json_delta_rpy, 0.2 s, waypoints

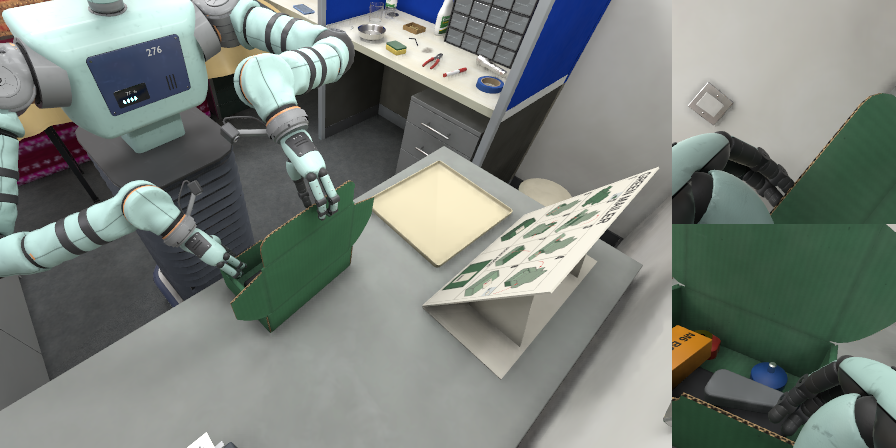R 473 -73 886, 4 47 -88, 100 -7 0, 26, tips 13 20 105, 18 59 106, 3 59 105. L 618 21 1091, 29 -4 -96, -95 11 -30, 34, tips 13 -16 105, 18 -62 105, 3 -62 105. Base. Camera 900 -232 1484, -45 48 -75, 71 71 3

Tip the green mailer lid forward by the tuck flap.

{"right": {"grip": 0.20, "thumb": {"thumb_x": 0.0, "thumb_y": 6.0, "thumb_z": 0.0}, "index": {"index_x": 0.0, "index_y": -6.0, "index_z": 0.0}, "middle": {"middle_x": 0.0, "middle_y": -4.0, "middle_z": 1.0}}, "left": {"position": {"x": 0.1, "y": 0.3, "z": 0.0}, "grip": 0.30, "thumb": {"thumb_x": 0.0, "thumb_y": -6.0, "thumb_z": 0.0}, "index": {"index_x": 0.0, "index_y": 4.0, "index_z": 0.0}, "middle": {"middle_x": 0.0, "middle_y": 4.0, "middle_z": 0.0}}}
